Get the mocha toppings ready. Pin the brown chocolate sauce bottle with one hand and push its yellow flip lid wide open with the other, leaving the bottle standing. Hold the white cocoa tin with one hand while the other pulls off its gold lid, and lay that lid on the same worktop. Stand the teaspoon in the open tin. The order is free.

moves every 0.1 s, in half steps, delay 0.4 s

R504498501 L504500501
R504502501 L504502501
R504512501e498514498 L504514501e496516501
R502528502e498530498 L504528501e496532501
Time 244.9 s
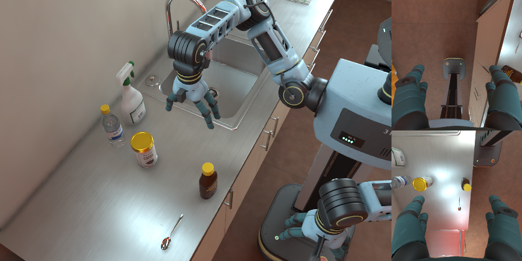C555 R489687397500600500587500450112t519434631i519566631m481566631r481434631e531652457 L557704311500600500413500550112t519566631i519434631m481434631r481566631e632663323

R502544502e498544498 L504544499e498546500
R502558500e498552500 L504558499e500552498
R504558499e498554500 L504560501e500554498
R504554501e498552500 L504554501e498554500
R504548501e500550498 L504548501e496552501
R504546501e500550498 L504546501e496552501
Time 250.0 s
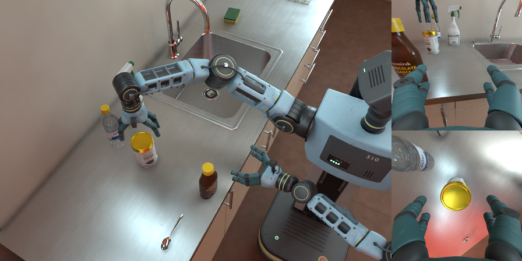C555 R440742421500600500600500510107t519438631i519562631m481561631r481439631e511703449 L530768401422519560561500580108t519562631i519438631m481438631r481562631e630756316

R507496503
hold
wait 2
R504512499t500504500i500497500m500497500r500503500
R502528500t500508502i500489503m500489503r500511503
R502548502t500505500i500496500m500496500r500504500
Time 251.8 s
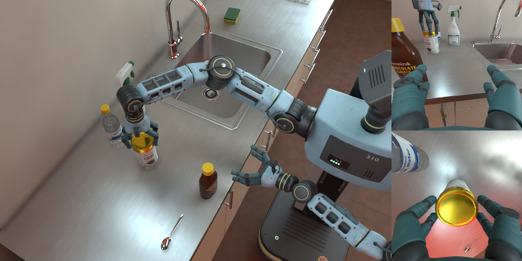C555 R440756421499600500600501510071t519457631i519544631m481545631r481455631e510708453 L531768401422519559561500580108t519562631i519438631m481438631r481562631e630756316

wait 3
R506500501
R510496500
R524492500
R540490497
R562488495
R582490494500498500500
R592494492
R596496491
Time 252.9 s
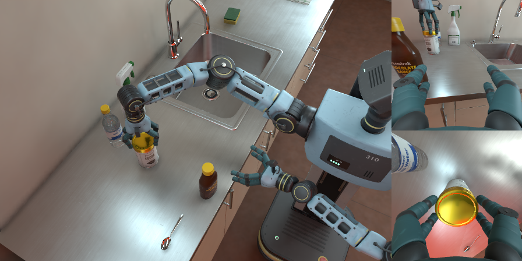C555 R442756421500600500600500510068t520459631i519543631m481544631r481456631e511708454 L530768401422519559561500580108t519562631i519438631m481438631r481562631e630756316

R596498491
R596498491
R596498491
R596496491
R596496491
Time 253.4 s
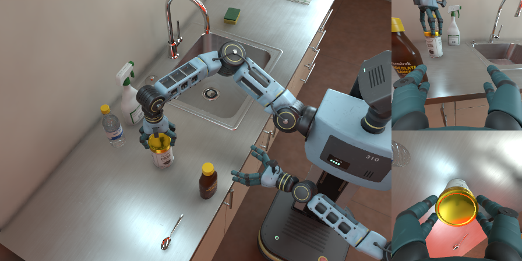C555 R458755419499600500599501511068t520459631i519543631m481544631r481456631e520703465 L531768401422519559561500580108t519562631i519438631m481438631r481562631e630756316

R596496491e543492527
R594498492e534512533
R594498490e525532536
R594496490e520538533
R594496492e523528526 L500500502t500496500i500504500m500504500r500496500
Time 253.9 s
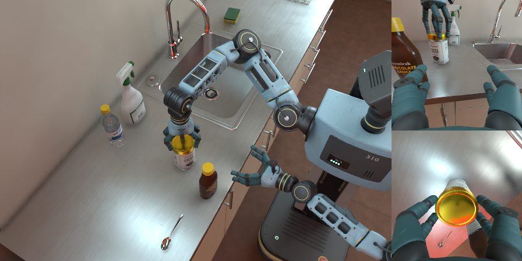C555 R479755417499600500599501511068t520459631i519543631m481544631r481456631e533697472 L531768401422519560561500580108t519562631i519438631m481438631r481562631e630756316

R594496492e519530525 L493502507t500490502i500515503m500515503r500485503
R590498490e514528522 L483506517t500496500i500504500m500504500r500496500e484516523
R576500493e511524516 L466512528t500496499i500502499m500502499r500498499e472528539
R556504494e504522511 L454516539t500498499i500499498m500499498r500501498e465532553
R534504498e495522507 L450518541i500502499m500502499r500498499e461526556
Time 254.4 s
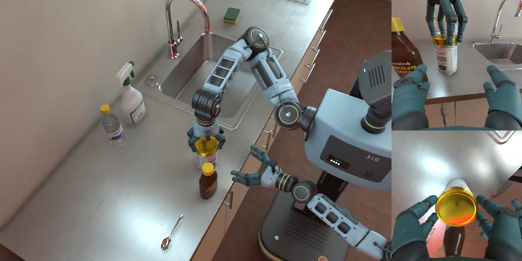C555 R499755415499600500599501511068t520459631i519543631m481544631r481456631e540702480 L530768401422519559561500580106t519561631i519439631m481439631r481561631e630756316

R518504499i501444478m501442477r501557478e489520504 L452516539500500502500t500490501i500514501m500514501r500486501e463516553
Re490514502 L461514531t500495500i500504500m500504500r500496500e467506544
L470510526t500489500i500511500m500511500r500489500e474506537
Ri501444478m501442478r501557478 L482506515t500490499i500509499m500509499r500491499e484508527
Ri501444478m501442478r501557478 L492502510t500491499i500503499m500510499r500490499e493508517
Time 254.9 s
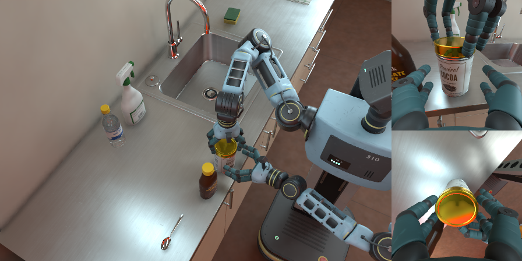C555 R514756413499600500599501511068t520459631i519543631m481544631r481456631e542708484 L522771407422519560561500579092t519554631i519446631m481446631r481554631e624760324

Ri501444478m501442478r501557478 Lt500488500i500520499m500520499r500482499e496506511
Ri501444478m501442478r501557478 Lt500473496i500543491m500543491r500460491
Ri501444478m501442478r501557478 L498500502t500461490i500559478m500560478r500444479
Ri501444478m501442478r501557478
Ri502444478m502442478r502557478
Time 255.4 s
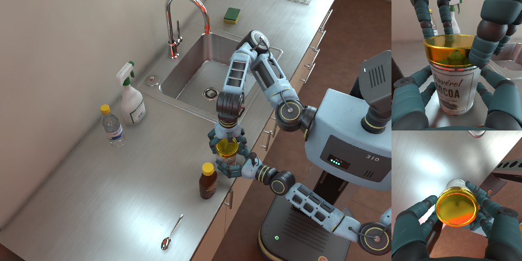C555 R515756413499600500599501510068t520459631i519543631m481544631r481456631e541710484 L516773412422518560561500579073t519543631i519454631m481455631r481543631e619762331

Ri502444478m502442478r502557478
Ri502444478m502442478r502557478
Ri502444478m502442478r502557478
Ri502444478m502442478r502557478
Ri502444478m502442478r502557478
Ri502444478m502442478r502557478
Ri502444478m502442478r502557478
Ri502444478m502442478r502557478
Ri502444478m502442478r502557478
R502500500i502444478m502442478r502557478
R504496499i502444478m502442478r502557478
R504490499i502444478m502442478r502557478
R504484499i502444478m502442478r502557478
R504476499i502444478m502442478r502557478 L500502502
R502472500i502444478m502442478r502557478
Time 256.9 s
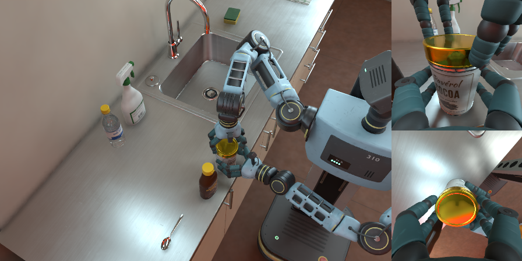C555 R515756413499600500599501510068t520459631i519543631m481544631r481456631e541710484 L516773412422519559561500580069t519542631i519457631m481456631r481542631e619762332

R502468502i502444478m502442478r502557478 L500504502
R502466502i502444478m502442478r502557478
R502468502i502444478m502442478r502557478 L502504500
R502474500i502444478m502442478r502557478
R502484500i502444478m502442478r502557478
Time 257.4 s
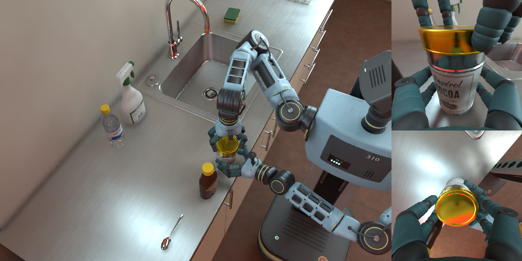C555 R515752413499600500599501510068t520459631i519543631m481544631r481456631e541710484 L515773412422518560561500579069t519542631i519457631m481456631r481542631e619762332

Ri502444478m502442478r502557478
Ri502444478m502442478r502557478
Ri503444478m503442478r503557478
Ri503444478m503442478r503557478
Ri503444478m503442478r503557478
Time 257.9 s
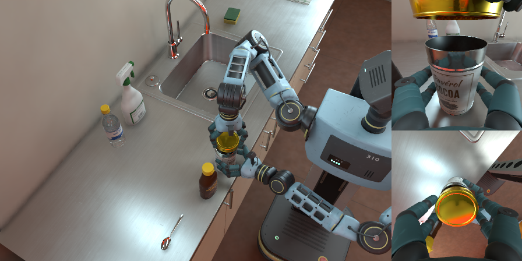C555 R515746413499600500599501511068t520459631i519543631m481544631r481456631e540709483 L515773412422519560561500579069t519542631i519457631m481456631r481542631e618762332

Rt498537491i503444478m503442478r503557478
Ri503444478m503442478r503557478
R500498500i503444478m503442478r503557478
Ri503444478m503443478r503557478
Ri503444478m503443478r503557478
Ri503444478m503443478r503557478
Ri503444478m503443478r503557478
Ri503444478m503443478r503557478
Ri503444478m503443478r503557478 L502500500500500500500
Ri503444478m503443478r503557478
Ri503444478m503443478r503557478
Ri503444478m503443478r503557478
Ri503444478m503443478r503557478 L502498500500500500500
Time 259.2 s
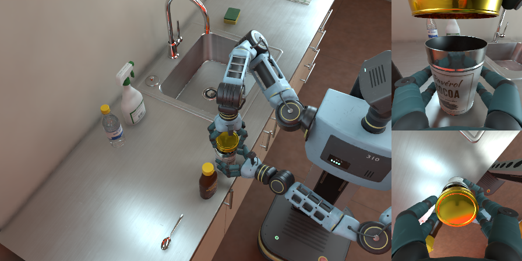C555 R515746413500600500599500511068t519459631i519543631m481544631r481456631e540709483 L515773412422519560561500579069t519542631i519457631m481456631r481542631e618762332

Ri503444478m503443478r503557478
Ri503444478m503443478r503557478
Ri503444478m503443478r503557478
R500500502i503444478m503443478r503557478 Lt500473495i500543489m500544489r500458489
R490502510i503444478m503443478r503557478 Lt500492500i500513500m500513500r500487500
R476504523i503444478m503443478r503557478 Lt500501500i500499500m500499500r500501500
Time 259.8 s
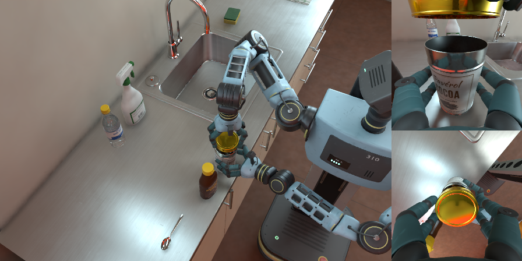C555 R515746413500600500599500511068t519459631i519543631m481544631r481456631e540709483 L515773412422520560561500579068t519542631i519457631m481456631r481542631e618761332

R452508541i503444478m503443478r503557478 Lt500503500i500497500m500497500r500503500
R433510557i503444478m503443478r503557478 L504500501t500506500i500495500m500495500r500505500
R420514567i503444478m503443478r503557478 Lt500517500i500484500m500484500r500516500
R417520572i503444478m503443478r503557478 Lt500515500m500486500
R422536567502498502500i503444478m503443478r503557478 Lt500508500i500492499m500492499r500510499
R433554557i503444478m503443478r503557478 Li500499499m500499499r500503499
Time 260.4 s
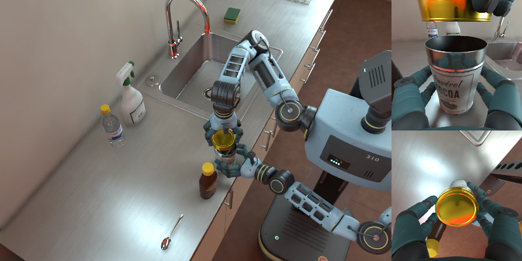C555 R510747416500600500599500511068t519459631i519543631m481544631r481456631e541709484 L515773412422520560561500579074t519544631i519454631m481454631r481544631e618761332

R447578544i503444478m503443478r503557478
R458594536i503444478m503443478r503557478e499518506 Lm500501500
R468602528i503444478m503443478r503557478e495522505
R474600525i503444478m503443478r503557478
R481590518i503444478m503443478r503557478
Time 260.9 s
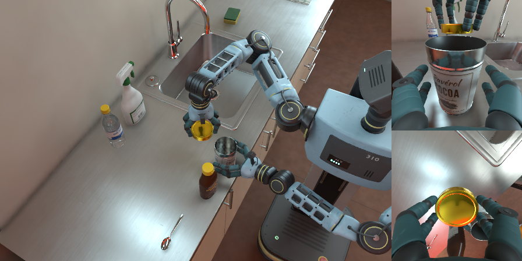C555 R492754430501600499599499512068t519458631i519543631m481544631r481456631e544711486 L515773412422519560561500579102t519559631i519441631m481441631r481559631e618761332

R490574512i503444478m503443478r503557478
R497552505i503444478m503443478r503557478
R500532502i503444478m503443478r503557478
R502516500i503444478m503443478r503557478
Ri503444478m503443478r503557478
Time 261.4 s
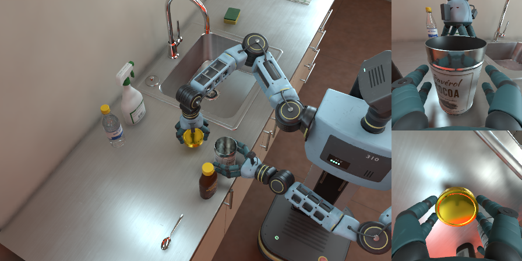C555 R484775437501600500599499512068t519459631i519543631m481544631r481456631e542715486 L515773412422519560561500579101t519559631i519442631m481442631r481558631e618762332

Ri503444478m503443478r503557478
R502498502i503444478m503443478r503557478 L502498502
Ri503444478m503443478r503557478
Ri503444478m503443478r503557478
Ri503444478m503443478r503557478
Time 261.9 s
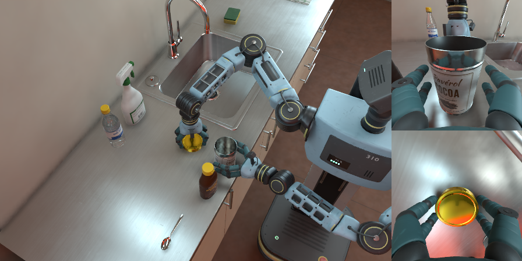C555 R483783437500600500599500512068t519459631i519543631m481544631r481456631e541715486 L515773412422519560561500579101t519559631i519442631m481442631r481558631e618762332

R504500499i503444478m503443478r503557478
R504504499i503444478m503443478r503557478
R502506502i503444478m503443478r503557478
R502508502i503444478m503443478r503557478
R502498502i503444478m503443478r503557478
Ri503444478m503443478r503557478
Ri503444478m503443478r503557478
Ri503444478m503443478r503557478
Ri503444478m503443478r503557478
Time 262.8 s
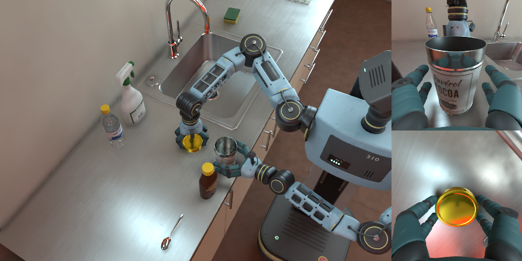C555 R483784437500600500599500512068t519458631i519543631m481544631r481456631e541715486 L515773412422519560561500579101t519559631i519442631m481442631r481558631e618761332

Ri503444478m503443478r503557478
Rt499534494i502445479m502443479r502556479
Rt499524497i503460491m503458491r503541491
Rt499505503i502481501m502480501r502520501
Rt499487503i501508504m501507504r501493504
Rt500479500i500518501m500516501r500484501
R502502500i500523498m500521498r500480498
Rt500487498
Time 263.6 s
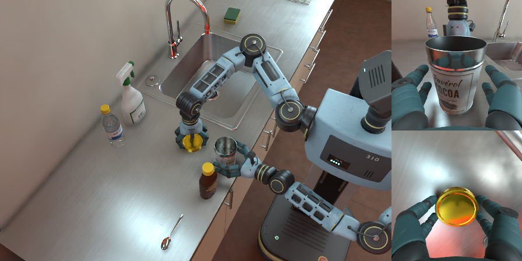C555 R483783438500600500599500512069t519458631i519543631m481544631r481456631e541715486 L515773412422519560561500579101t519559631i519442631m481442631r481558631e618761332

Rt500494499
hold
R502494502t500505499i500496499m500496499r500504499 L506498499
R504482501m500496500r500505500 L509496496
R504464499m500496500 L518494489
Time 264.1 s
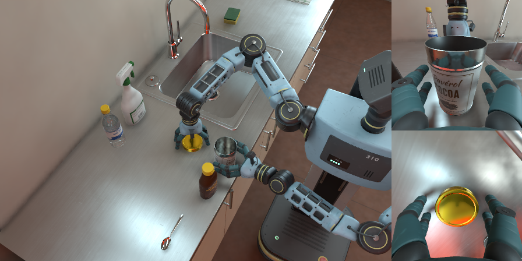C555 R483784438500600500599500512110t519436632i519562633m481562632r481438632e541715486 L515773413422519560561500579101t519559631i519442631m481442631r481558631e618761332

R508434497t500503501i500494502m500493502r500507502 L531488478
R509410496t500512503i500482504m500481503r500519503 L541484470
R511392496t500501500i500500499m500500499r500500499e506492501 L549482467
R513386494t500497499i500504498m500505498r500495498 L553482464
R522390486 L551482465
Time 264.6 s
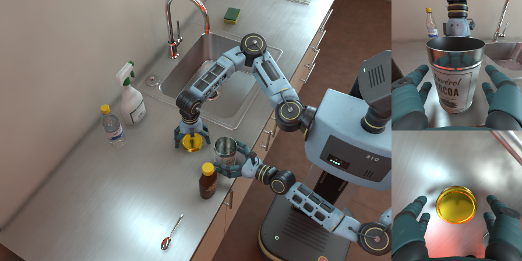C555 R484781438500600500599500512106t518439631i519561631m481561631r481439631e542715486 L516773412422519560561500579101t519559631i519442631m481442631r481558631e619762331

R536402473t500499499i500502499m500501499r500499499 L545484468
R554422458t500508501i500490502m500489502r500512502 L536488475
R571442445t500502500i500499500m500499500r500502500 L525490483
R584464434t500510502i500484502m500485502r500516502
R589482429500502498500t500498499i500503499m500504499r500495499e491496495
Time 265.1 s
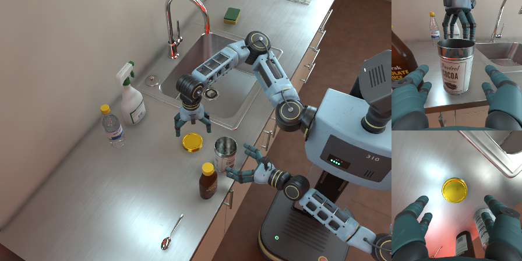C555 R486758436499600500599501511102t518441631i519558631m481558631r481442631e543712486 L526769404422519559561500580101t519559631i519442631m481442631r481558631e628763322

R591494431
R586500436
R570502449
R550502463
hold
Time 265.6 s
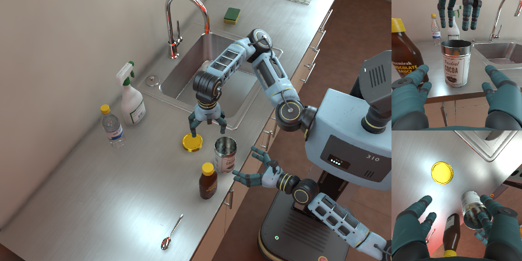C555 R501746424499600501599501511085t518448632i519549633m481549633r481452633e543709485 L531768400422519560561500579101t519559631i519442631m481442631r481558631e632762318

R513500492
hold
hold
hold
hold
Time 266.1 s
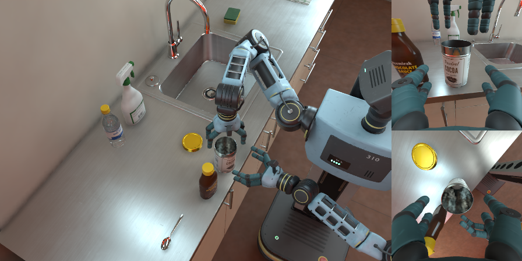C555 R514747413499600501599500511097t518443631i519556631m481557631r481443631e540708483 L531768400422519560561500579101t519559631i519442631m481442631r481558631e632762318

R504508499t500501500r500501500
R504520499t500507501i500492501m500492501r500509501
R504536501t500505500i500496500m500496500r500504500
R502546502t500510500i500491500m500491500r500509500
R502546502t500511494i500491497m500491497r500510496
R502538502t500512490i500490495m500490495r500510494
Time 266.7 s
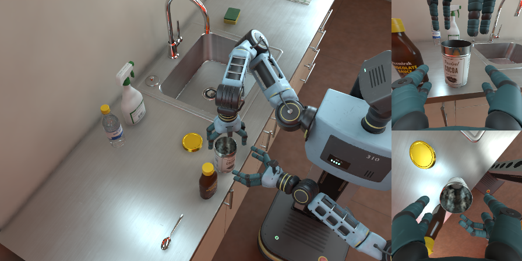C555 R514748413500600500599500511096t518444631i519556631m481557631r481444631e540708483 L531768400422519560561500579101t519559631i519442631m481442631r481558631e632762318

R502524502i500488487m500488487r500513486
R504512499t500503502i500491498m500491498r500507500
R504504499t500510504i500484503m500485503r500515504
Rt500518501i500474503m500475503r500526503
Rt500521497i500469499m500471499r500532498
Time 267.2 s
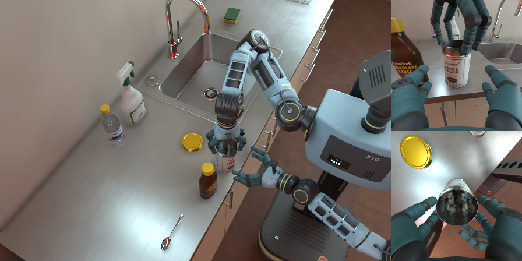C555 R514757413500600500599500511068t518460624i519543629m481543629r481458628e541708484 L531768400422519560561500579101t519559631i519442631m481442631r481558631e632762318

Ri500469496m500470496r500531495
Ri500468495r500531494
hold
hold
hold
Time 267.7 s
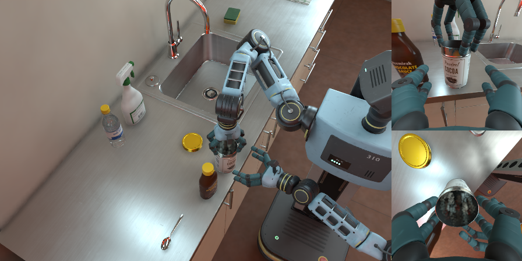C555 R515757413500600500599500511063t519462627i519541630m481539630r481461630e541708484 L531768400422519560561500579101t519559631i519442631m481442631r481558631e632762318

hold
R500502502
R498496502
R488486502
R476476504
R456470506
R441466508e474502488
R421472510
R407480512
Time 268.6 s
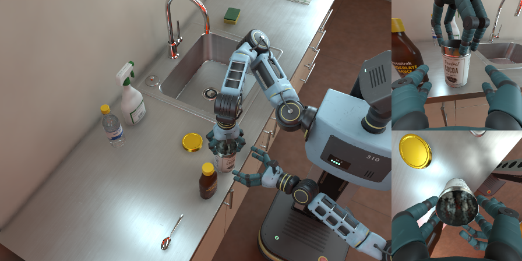C555 R514757413501600500599499511063t519462627i519541631m481540631r481462630e541708484 L531768400422519560561500579101t519559631i519442631m481442631r481558631e632762318

R393488513
R387494514
R380498513
R381500515
R381500515
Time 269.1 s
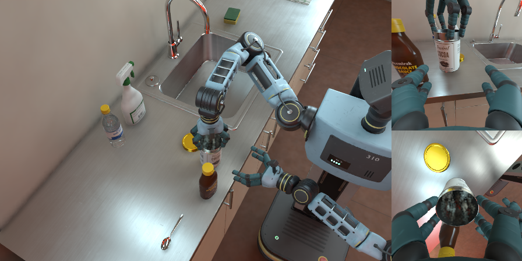C555 R499751414501600500599499511063t519462627i519541631m481540631r481462630e535708480 L531768400422519560561500579101t519559631i519442631m481442631r481558631e632762318

R383500515
R391504513
R400510511e452516448
R413516511e460506448
R421518510e469502451
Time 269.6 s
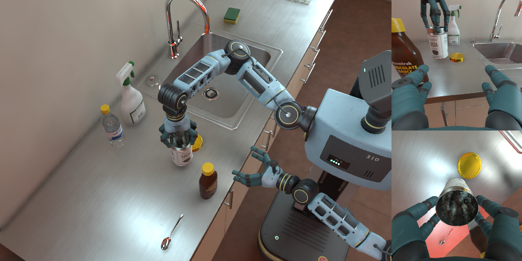C555 R472750417501600500599499511063t519462627i519541631m481540631r481462630e523711472 L531768400422519560561500579101t519559631i519442631m481442631r481558631e632762318

R433520510e472504454
R445520508e474506458
R460520505
R476518504t500514498i500475497m500476497r500523496
R490512502t500505500i500491500m500492500r500508500
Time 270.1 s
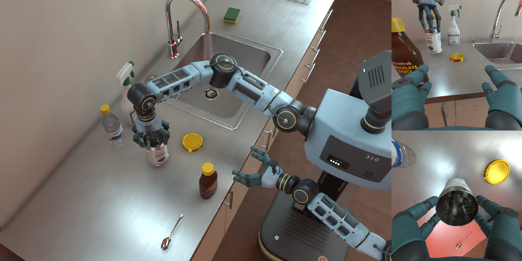C555 R449753420501600500599499511063t519462627i519541631m481540631r481462630e512714460 L531768400422519560561500579101t519559631i519442631m481442631r481558631e632762317

R498508500t500499502i500501500m500501500r500499501
Rt500497504i500503501m500503501r500497502
Rt500496504i500505501m500505501r500496502
R502502500t500487503i500512501m500513501r500487501
R504498501t499488501i500511500m500511500
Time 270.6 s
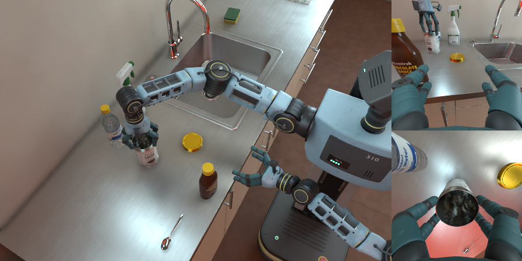C555 R441757421501600500599499511064t519462627i519541631m481540631r481461630e508715454 L531767400422519560561500579101t519559631i519442631m481442631r481558631e632762318

Rt499492499i500507499m500508499r500491499
Ri500502499m500503499
Rt500499499r500498499
hold
hold
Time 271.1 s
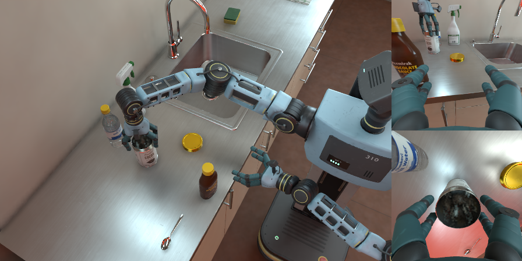C555 R440758421500600500599500511087t519449632i519552632m481551632r481451632e508715454 L531768400422519560561500579101t519559631i519442631m481442631r481558631e632762317

hold
hold
hold
hold
R507498503
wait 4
R504494501 L504496499
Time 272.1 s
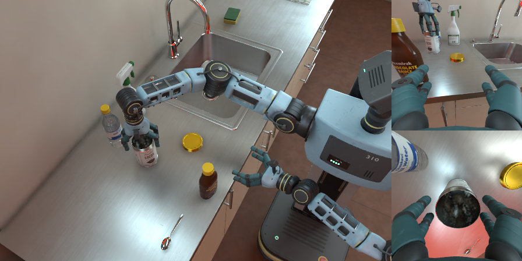C555 R440758421500600500599500511091t519446631i519554631m481554631r481446631e508715454 L531768400422519560561500579101t519559631i519442631m481442631r481558631e632762317

R504482501e500486500 L504484499e498482500
R504466501e500470500 L502468502e498464500
R504450501e500452500 L502450502e496448501
R506438501e499444496 L504438501e496440499
R504434501e499442496 L504434501e496440499
R504438501e499444496 L504438501e496442499
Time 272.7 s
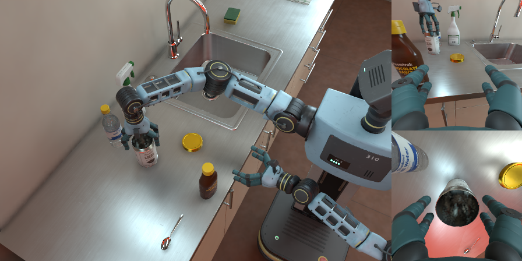C555 R440756421500600500599500511091t519446631i519554631m481554631r481446631e508715454 L531766400422519560561500579101t519559631i519442631m481442631r481558631e632761317

R504446501e500448498 L502446502e496446501
R504450501e500450500 L502450502e498448500
R504448501e500450500 L502450502e498448500
R504448501e500450498 L504450501e498448500
R504454501e498454500 L504456499e498452502
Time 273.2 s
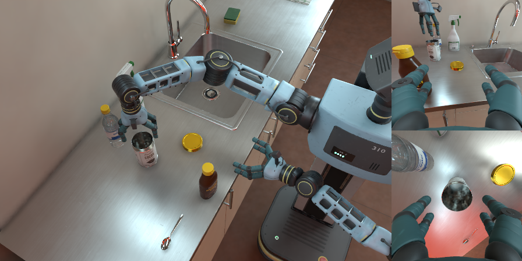C555 R440743421500600500599500511091t519446631i519554631m481554631r481446631e508703454 L531753400422519560561500579101t519559631i519442631m481442631r481558631e632749317

R504470501e498466502 L504470499e501464504
hold
hold
hold
hold
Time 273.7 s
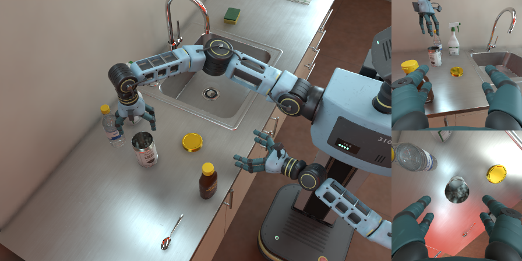C555 R440733421500600500599500511091t519446631i519554631m481554631r481446631e508691454 L531742400422519560561500579101t519559631i519442631m481442631r481558631e632738317

hold
R512504490500504500500t500506500i500494500m500495500r500506500
R518514475500506500500t500512495i500488496m500489497r500512496
R528530450500510500500t500512493i500488494m500489495r500512494
R536542429498514500500t500517485i500486487m500487488r500514487
R544552413498518500500t500515485i500484484m500483483r500516484
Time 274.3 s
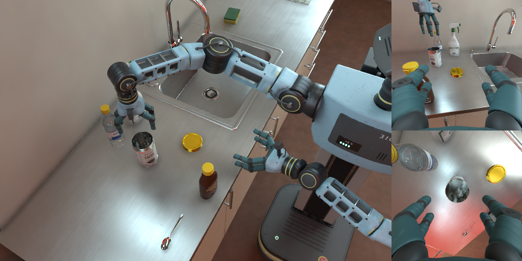C555 R440732421500600500599500511091t519446631i519554631m481554631r481446631e508689454 L531741400422519560561500579101t519559631i519442631m481442631r481558631e632736317

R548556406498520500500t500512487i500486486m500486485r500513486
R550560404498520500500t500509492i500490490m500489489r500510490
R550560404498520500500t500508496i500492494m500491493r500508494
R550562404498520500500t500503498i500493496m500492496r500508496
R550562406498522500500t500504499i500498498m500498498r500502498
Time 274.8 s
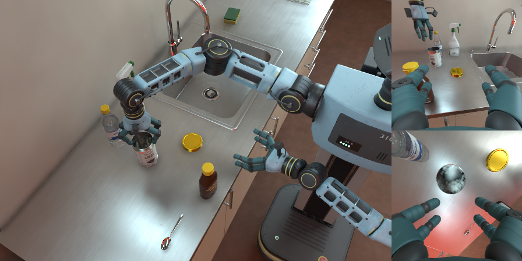C555 R445739409500600500600500502051t519468617i519535620m481537621r481465620e507691454 L531741400422519560561500579101t519559631i519442631m481442631r481558631e632736317

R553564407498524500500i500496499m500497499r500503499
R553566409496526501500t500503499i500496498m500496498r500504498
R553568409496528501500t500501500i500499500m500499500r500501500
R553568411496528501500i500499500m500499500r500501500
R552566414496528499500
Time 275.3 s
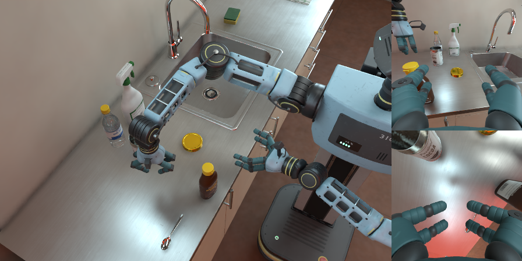C555 R456753388500600501599501486028t519478609i519522609m481522609r481478610e505688445 L531741400422519560561500579101t519559631i519442631m481442631r481558631e632736317

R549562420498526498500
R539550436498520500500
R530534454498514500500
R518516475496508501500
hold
